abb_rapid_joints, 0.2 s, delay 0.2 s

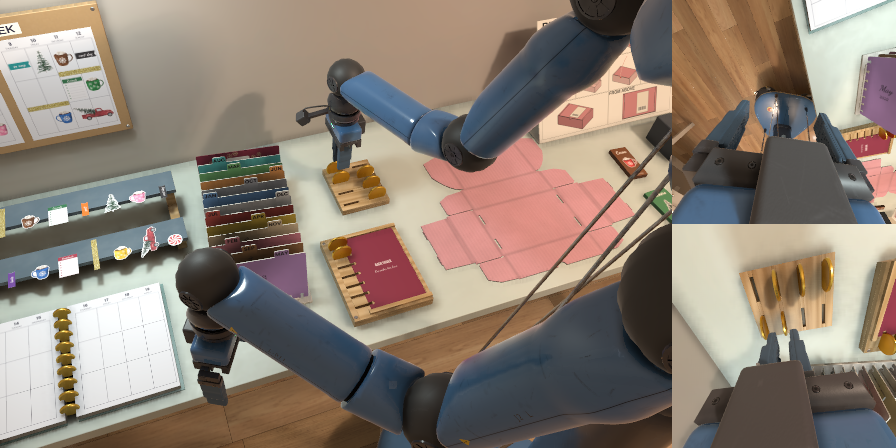R joints 40 16 72 0 -87 110, 426 -504 87, 0 1 -100, -50 87 0, 18. L joints -16 15 95 0 -110 16, 505 92 213, 0 0 -100, 0 -100 0, 94. Torso joints 817. Base. Camera 304 478 1035, 8 -64 -77, -99 -17 3
T_ROB_R: MoveAbsJ [40.0,15.8,71.5,0.4,-87.4,110.2], vmax, fine, tool0;
T_ROB_R: g_MoveTo 17.7;
T_ROB_L: MoveAbsJ [-16.1,15.4,95.0,0.0,-110.3,16.2], vmax, fine, tool0;
T_ROB_L: g_MoveTo 94.0;
Set_torso [816.9];
Set_base [0.0,0.0,0.0];

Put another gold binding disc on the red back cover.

T_ROB_R: MoveAbsJ [39.8,15.9,70.2,0.2,-85.9,110.4], vmax, fine, tool0;
Set_base [-0.3,0.1,0.0];
